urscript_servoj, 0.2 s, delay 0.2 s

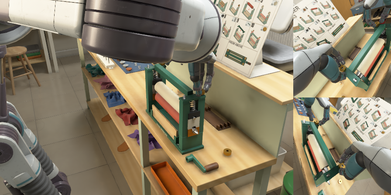R joints 110 70 -119 124 65 -38 29, 560 -253 235, 0 0 -100, 82 58 0, 16, tips 18 41 151, 34 76 153, 9 78 153. L joints 80 48 -86 126 44 -67 58, 560 49 236, 0 -1 -100, -90 44 0, 30, tips 20 -33 153, 34 -83 155, 9 -84 154. Torso joints 560. Base. Camera 77 -1002 672, 32 82 -47, 92 -38 -4
servoj([1.9115, 1.2271, -2.0774, 2.1560, 1.1263, -0.6681, 0.5048]) # right
rq_move(221) # right
set_thumb([0.018, 0.041, 0.151]) # right
set_index([0.034, 0.076, 0.153]) # right
set_middle([0.009, 0.078, 0.153]) # right
servoj([1.4008, 0.8428, -1.4969, 2.2056, 0.7615, -1.1770, 1.0179]) # left
rq_move(192) # left
set_thumb([0.020, -0.033, 0.153]) # left
set_index([0.034, -0.083, 0.155]) # left
set_middle([0.009, -0.084, 0.154]) # left
set_torso([0.560])
set_base([0.000, 0.000, 0.0000])

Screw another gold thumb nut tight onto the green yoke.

servoj([1.8987, 1.2208, -2.0665, 2.1984, 0.9317, -0.7548, 0.8273]) # right
rq_move(253) # right
set_thumb([0.025, 0.075, 0.137]) # right
set_index([0.031, 0.061, 0.147]) # right
set_middle([0.008, 0.062, 0.147]) # right
servoj([1.3902, 0.8049, -1.4911, 2.2255, 0.6822, -1.3235, 1.2158]) # left
rq_move(216) # left
set_thumb([0.021, -0.040, 0.153]) # left
set_index([0.034, -0.081, 0.155]) # left
set_middle([0.009, -0.075, 0.155]) # left
set_base([0.000, 0.000, -0.0003])
